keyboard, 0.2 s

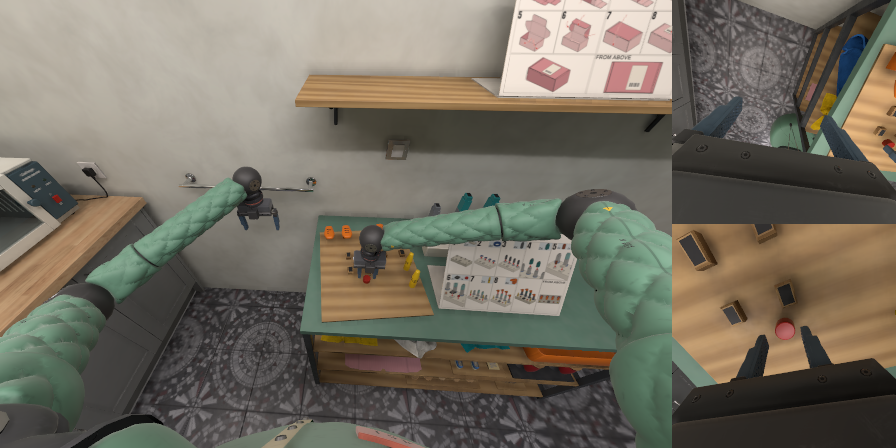R 120 767 503, 0 100 0, 100 0 -5, 46. L -284 631 630, 0 100 0, 100 0 0, 110. Base. Camera 1637, 0 70 71, 100 0 0

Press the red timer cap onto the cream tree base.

-
